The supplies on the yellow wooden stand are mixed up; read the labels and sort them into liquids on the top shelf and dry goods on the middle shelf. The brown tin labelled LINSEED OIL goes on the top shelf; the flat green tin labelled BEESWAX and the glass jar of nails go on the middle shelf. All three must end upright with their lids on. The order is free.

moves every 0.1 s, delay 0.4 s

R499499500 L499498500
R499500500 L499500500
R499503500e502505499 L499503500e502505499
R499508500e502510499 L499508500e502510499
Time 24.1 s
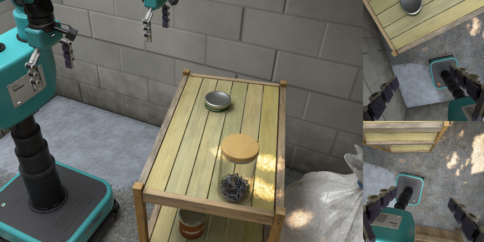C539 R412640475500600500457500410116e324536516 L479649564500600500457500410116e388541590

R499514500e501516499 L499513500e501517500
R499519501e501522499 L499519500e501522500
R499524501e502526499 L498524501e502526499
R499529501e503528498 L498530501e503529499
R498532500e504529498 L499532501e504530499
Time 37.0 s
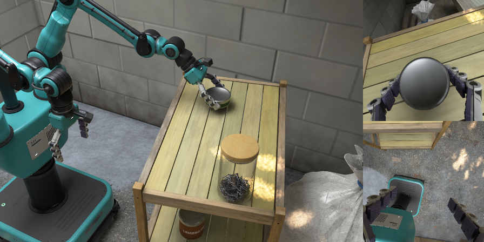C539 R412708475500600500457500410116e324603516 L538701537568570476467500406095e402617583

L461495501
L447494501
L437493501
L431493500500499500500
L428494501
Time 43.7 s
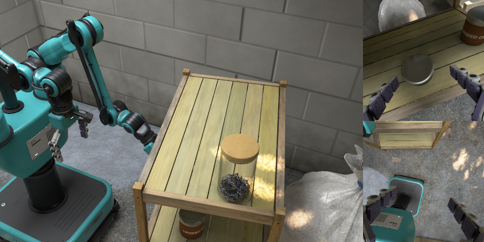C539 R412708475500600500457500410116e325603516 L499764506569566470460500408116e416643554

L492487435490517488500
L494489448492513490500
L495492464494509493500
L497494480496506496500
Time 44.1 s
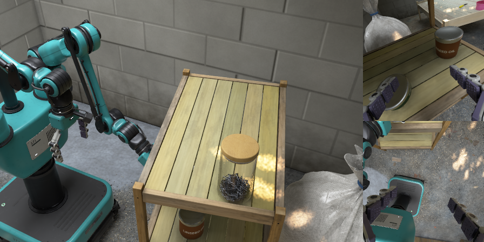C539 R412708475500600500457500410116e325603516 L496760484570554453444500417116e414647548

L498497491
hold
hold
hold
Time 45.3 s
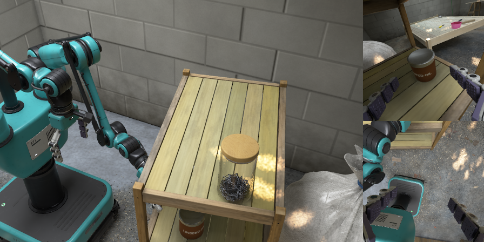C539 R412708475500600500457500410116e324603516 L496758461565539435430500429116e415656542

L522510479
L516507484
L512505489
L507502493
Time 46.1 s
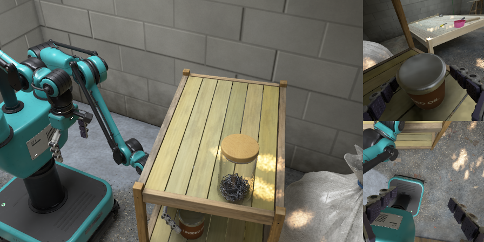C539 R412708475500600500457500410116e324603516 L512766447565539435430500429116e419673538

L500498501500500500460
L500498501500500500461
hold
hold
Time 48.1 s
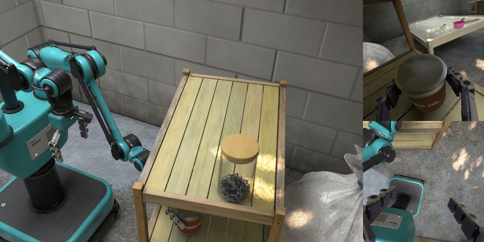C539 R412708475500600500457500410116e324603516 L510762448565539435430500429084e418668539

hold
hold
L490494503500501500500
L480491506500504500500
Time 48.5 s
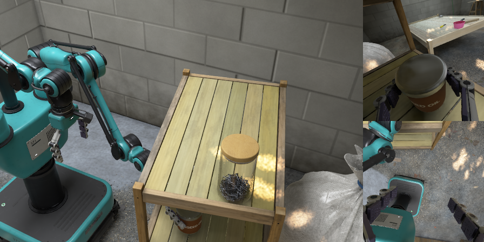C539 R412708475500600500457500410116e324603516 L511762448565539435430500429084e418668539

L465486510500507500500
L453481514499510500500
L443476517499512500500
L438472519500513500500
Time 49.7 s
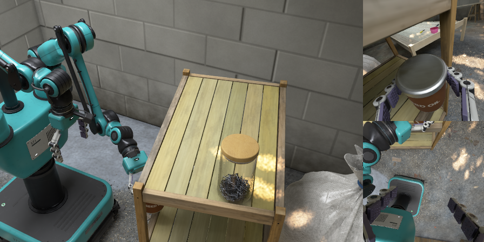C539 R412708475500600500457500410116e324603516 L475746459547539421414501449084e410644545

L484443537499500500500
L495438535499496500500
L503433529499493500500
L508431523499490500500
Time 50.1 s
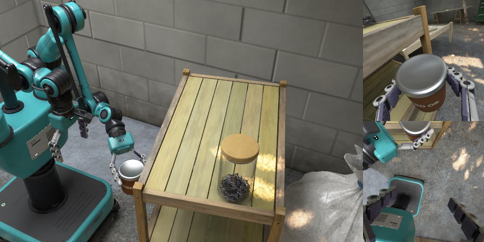C539 R412708475500600500457500410116e325603516 L460732468538539416409500459084e402630554

L514431517499488499500
L519435512499486499500
L526445508499485499500
L534457504499485499500
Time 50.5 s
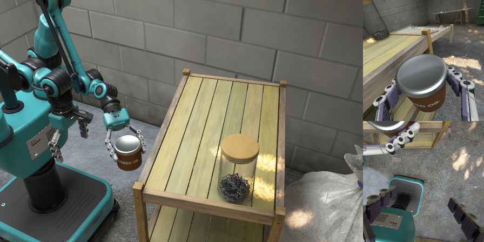C539 R412708475500600500457500410116e325603516 L458713479540540418410500456084e390615569

L546471500499486499500
L557483497499486499500
L566493494499487499500
L569500493499488499500
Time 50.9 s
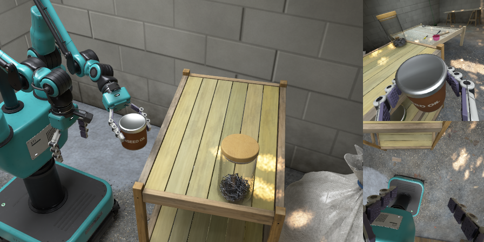C539 R412708475500600500457500410116e325603515 L465694483552540425418500443084e375606583

L566504493500489500500
L560507494500490500500
L549509495500491500500
L538509496500493499500
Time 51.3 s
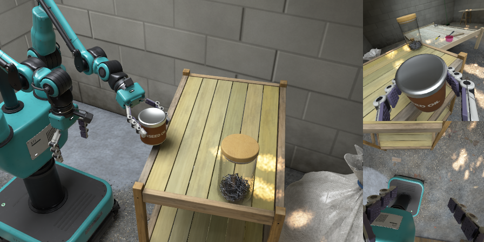C539 R412708475500600500457500410116e325603516 L483689481563539433427500432084e377607581

L527510497500495500500
L519510499500497500500
L512510500500498500500
L506509501
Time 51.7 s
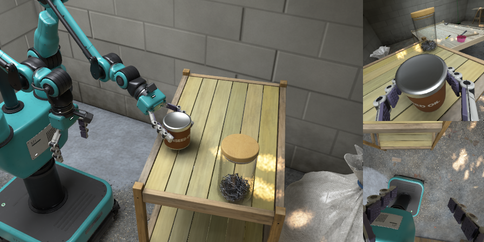C539 R412708475500600500457500410116e324603516 L502692479570539440435500424084e388612573

hold
L500502500
hold
hold
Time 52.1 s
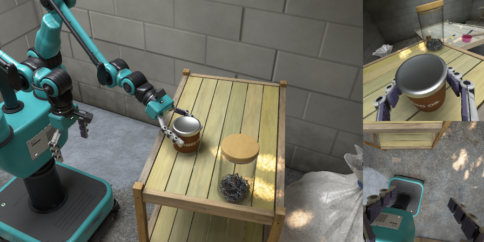C539 R412708475500600500457500410116e324603516 L508695478572539442437500422084e394616570

L500498501
hold
hold
hold
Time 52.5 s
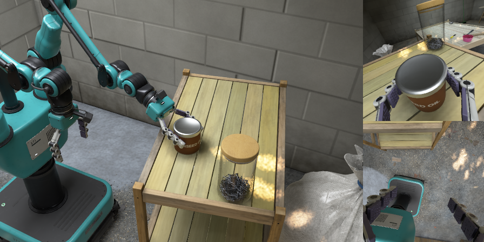C539 R412708475500600500457500410116e325603516 L509696478572539443438500422084e395617569

hold
hold
hold
hold
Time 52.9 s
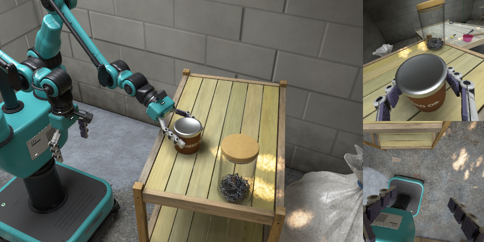C539 R412708475500600500457500410116e325603516 L509696478572539443438500422084e395617569

L499498501500500500531
hold
hold
hold
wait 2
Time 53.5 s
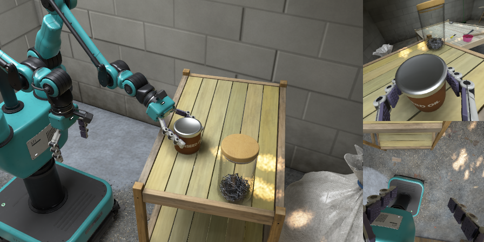C539 R412708475500600500457500410116e324603516 L509696478572539443438500422085e395617569

hold
R504497498499500498500 L496497503
R512494494498499496500 L491494507
R526490488496498492500 L482489513
R539486481494497488500 L474482520
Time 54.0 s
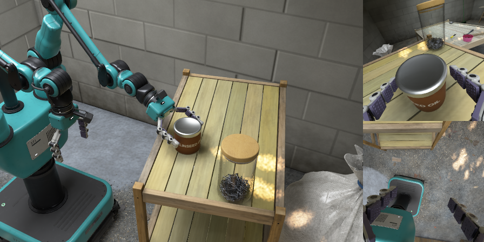C539 R412708475500600500457500410116e325603516 L509696478572539443438500422116e394617569

R551483476493496484500 L468475525
R558481472492495482500 L464468529
R562480469492495480500 L463463530
R563479467491495479500 L464461529
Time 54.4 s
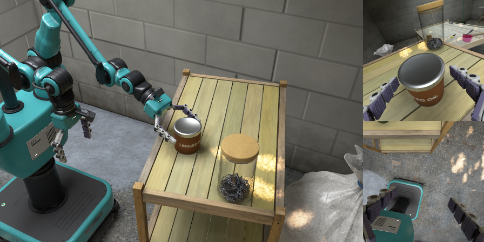C539 R417706473505600498458500409116e325603515 L506694481572539443438500422116e393615571

R564479466491495478500 L469464525
R564479466491494478500 L476471520
R565479467492494478500 L484480513
R565480467492495477500
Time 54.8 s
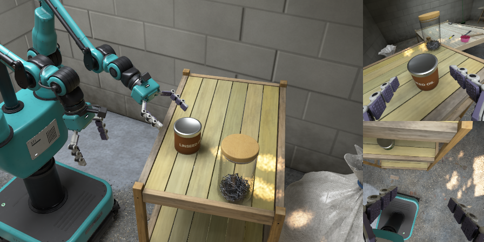C539 R436701464523597491463500407116e330604513 L495685489572539443438500422116e381608580

R566480469492495477500 L496494503
R566481471492496476500
R568481475493496476500
R569482479493497477500
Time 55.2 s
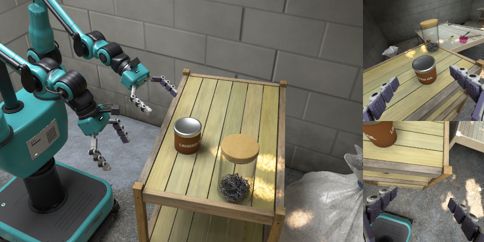C539 R456695453545588485469500405116e337605509 L487676495572539443438500422116e369604589

R570482482494498478500
R571483486494499478500
R569483488494499479500
R566484491494499481500
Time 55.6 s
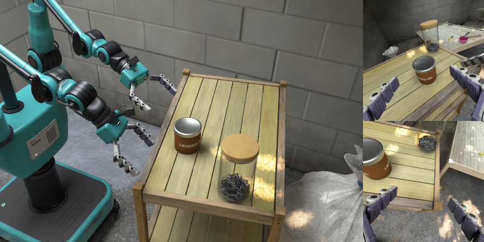C539 R478690444566573482473500404116e346609504 L487676496572539443438500422116e368604590

R557486492495500483500
R545489494496500487500
R529492497498500491500
R516495499
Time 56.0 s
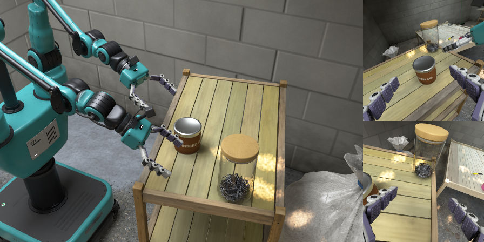C539 R500685440580556479475500403116e358615498 L487676496572539443438500422116e368604590

hold
hold
hold
hold
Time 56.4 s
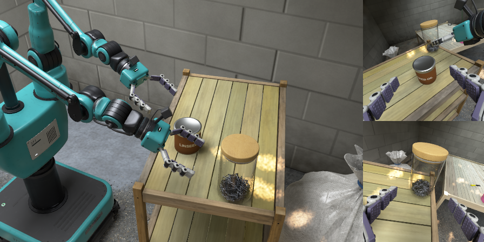C539 R514682437587544477475500403116e367621495 L487676496572539443438500422116e368604590

hold
hold
R498497501
R498496501
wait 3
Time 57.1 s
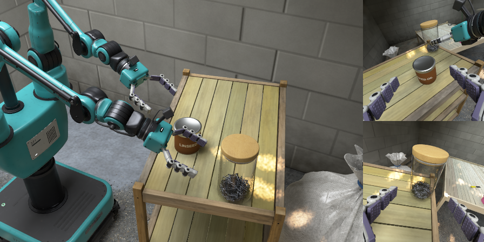C539 R515682437588543477475500403116e368622495 L487676496572539443438500422116e368604590

R501498500
R508500499
R518503496
R533506493
R544509490
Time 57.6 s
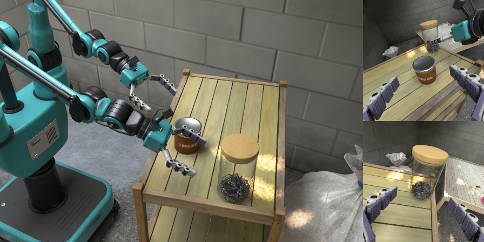C539 R515682437588543477475500403116e368622495 L487676496572539443438500422116e368604590

R549510489
R547510489
R540508491
R532506493
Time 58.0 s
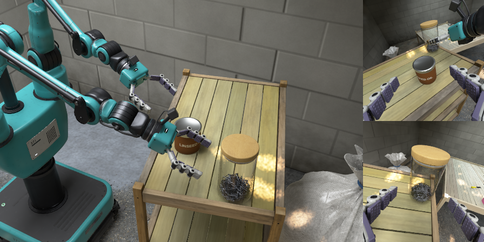C539 R520683436588543478475500403116e372625494 L487676496572539443438500422116e368604590

R524504495
R518503496
R511501498
R505500499
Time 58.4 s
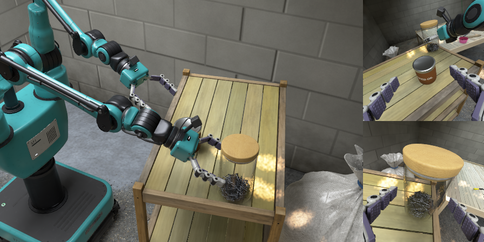C539 R535687432587543478475500403116e383639490 L487676496572539443438500422116e368604590

hold
R500498500500500499470
hold
R499498500
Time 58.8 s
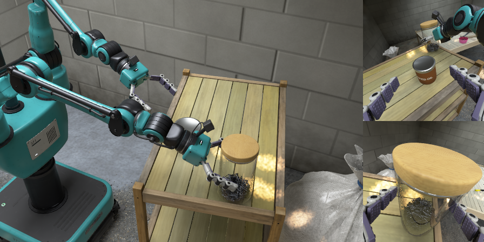C539 R542688431587543478475500403116e389647488 L487676496572539443438500422116e368604590

hold
hold
R499494501
R499490501
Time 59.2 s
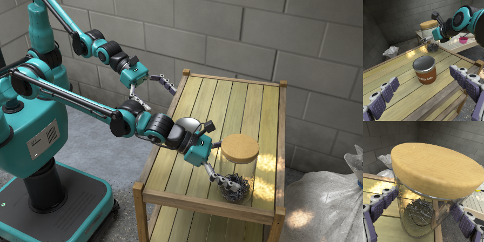C539 R543688431588542478475500403102e389648488 L487676496572539443438500422116e368604590

R499484501
R498479501
R498482501
R498487501
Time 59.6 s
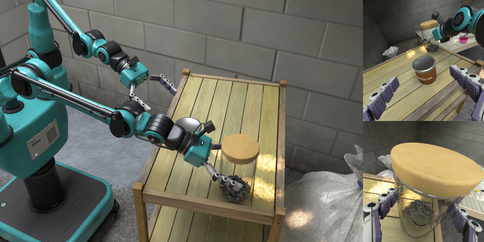C539 R543688431588542478475501403098e389648488 L487676496572539443438500422116e368604590

hold
hold
hold
hold
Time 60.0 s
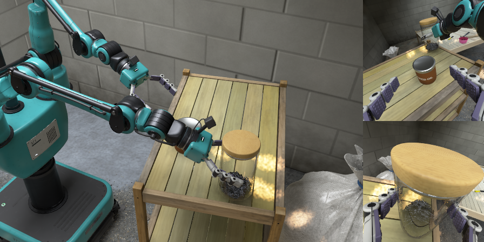C539 R543684431588543478475500403098e389647488 L487676496572539443438500422116e368604590

hold
hold
R489495503499501500500
R478493505499503500500
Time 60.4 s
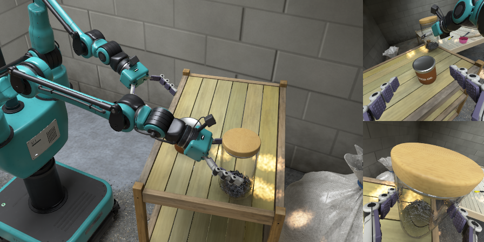C539 R543683431588542478475500403098e389647488 L487676496572539443438500422116e368604590

R461489508500505500500
R447487511500507500500
R436486513500508500500
R430486514500509501500
R427486515500510501500
R427486515501510501500
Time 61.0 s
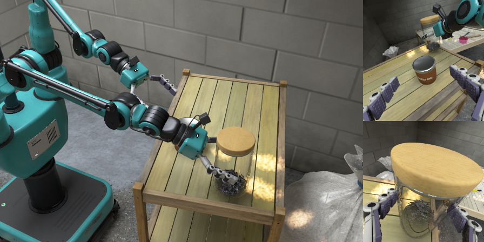C539 R538682432587542475473500404098e384640490 L487676496572539443438500422116e368604590

R426486515500510500500
R426487515500510500500
R426489515500511500500
R426491516500512500500
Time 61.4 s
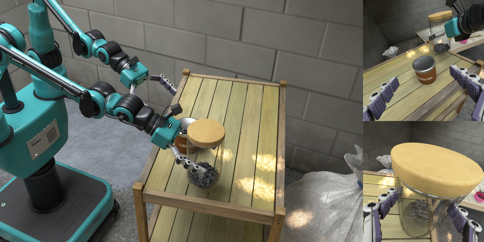C539 R517679436585542467464500407098e369622497 L487676496572539443437500422116e368604590

R426495518500513500500
R427500520500514500500
R430508521500515500500
R435517521500517500500
